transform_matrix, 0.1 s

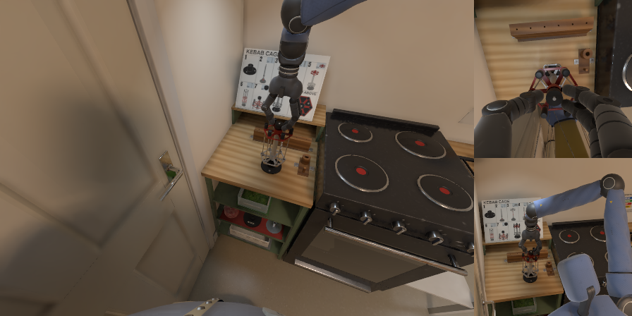R 742 -66 252, -1 -1 -100, -34 -94 1, 33, tips 0 -29 176, 15 26 178, -15 27 178. Base. Camera 137 8 654, 69 10 -71, 15 -99 0
matrix: 0.939 -0.344 -0.011 0.742 -0.344 -0.939 -0.007 -0.066 -0.008 0.011 -1.000 0.252; gripper: 0.033; thumb: 0.000 -0.029 0.176; index: 0.015 0.026 0.178; middle: -0.015 0.027 0.178
base: 0.000 0.000 0.000

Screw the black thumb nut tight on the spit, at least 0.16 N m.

matrix: 0.995 0.100 -0.006 0.741 0.100 -0.995 -0.012 -0.067 -0.008 0.012 -1.000 0.252; index: 0.015 0.027 0.177
